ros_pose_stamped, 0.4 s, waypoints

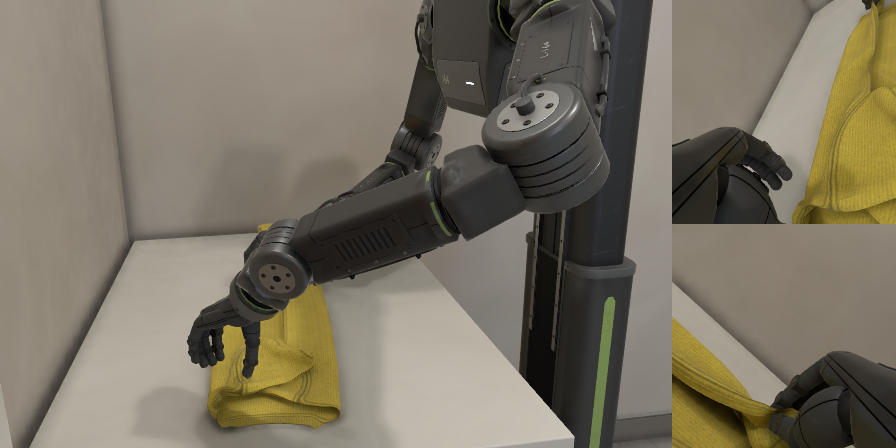R 468 -158 39, 54 0 -84, 84 1 54, 0, tips 14 40 101, 18 49 106, 4 46 105, -10 41 103, -23 42 92. L 510 250 72, 6 -6 -100, -71 70 -9, 40, tips 13 -13 105, 17 -66 105, 4 -66 105, -11 -66 102, -23 -68 92. Base. Camera 482 984 464, -15 -95 -28, -99 16 -2
right_pose: {position: {x: 0.4677, y: -0.1577, z: 0.0390}, orientation: {x: 0.676, y: 0.681, z: 0.199, w: 0.198}}
right_gripper: {position: 0.0000}
right_thumb: {thumb_x: 0.0142, thumb_y: 0.0404, thumb_z: 0.1014}
right_index: {index_x: 0.0185, index_y: 0.0495, index_z: 0.1063}
right_middle: {middle_x: 0.0044, middle_y: 0.0458, middle_z: 0.1048}
right_ring: {ring_x: -0.0104, ring_y: 0.0409, ring_z: 0.1026}
right_little: {little_x: -0.0229, little_y: 0.0423, little_z: 0.0918}
left_pose: {position: {x: 0.5100, y: 0.2497, z: 0.0719}, orientation: {x: -0.384, y: 0.922, z: -0.041, w: 0.017}}
left_gripper: {position: 0.0401}
left_thumb: {thumb_x: 0.0126, thumb_y: -0.0129, thumb_z: 0.1046}
left_index: {index_x: 0.0174, index_y: -0.0658, index_z: 0.1055}
left_middle: {middle_x: 0.0035, middle_y: -0.0655, middle_z: 0.1055}
left_ring: {ring_x: -0.0107, ring_y: -0.0662, ring_z: 0.1022}
left_little: {little_x: -0.0227, little_y: -0.0682, little_z: 0.0921}
base: {forward: 0.0000, left: 0.0000, turn_left: 0.000}

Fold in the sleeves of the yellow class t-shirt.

right_pose: {position: {x: 0.4722, y: -0.1586, z: 0.0283}, orientation: {x: 0.680, y: 0.685, z: 0.184, w: 0.186}}
right_thumb: {thumb_x: 0.0178, thumb_y: 0.0672, thumb_z: 0.0839}
right_index: {index_x: 0.0159, index_y: 0.0246, index_z: 0.0943}
right_middle: {middle_x: 0.0043, middle_y: 0.0366, middle_z: 0.1000}
right_little: {little_x: -0.0228, little_y: 0.0423, little_z: 0.0918}
left_gripper: {position: 0.0409}
left_thumb: {thumb_x: 0.0127, thumb_y: -0.0124, thumb_z: 0.1046}
left_index: {index_x: 0.0173, index_y: -0.0663, index_z: 0.1055}
left_middle: {middle_x: 0.0036, middle_y: -0.0664, middle_z: 0.1054}
left_ring: {ring_x: -0.0106, ring_y: -0.0668, ring_z: 0.1022}
left_little: {little_x: -0.0226, little_y: -0.0684, little_z: 0.0921}
